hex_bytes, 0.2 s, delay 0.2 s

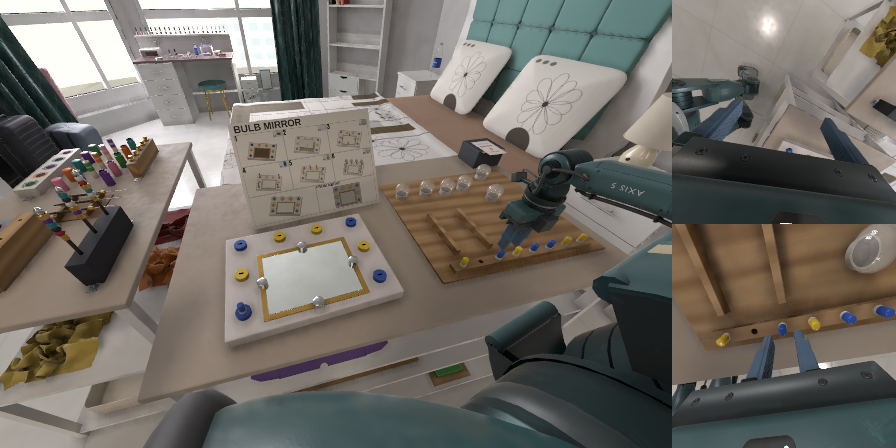R 426 448 432, -2 100 3, 96 1 26, 28. L -413 242 28, 0 100 1, -50 -1 86, 110. Base. Head -26 42. Camera 1328, 0 67 74, 100 0 0

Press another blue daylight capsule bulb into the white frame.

7F47FC8E2800800800BDF800800800800800800000800800800800800
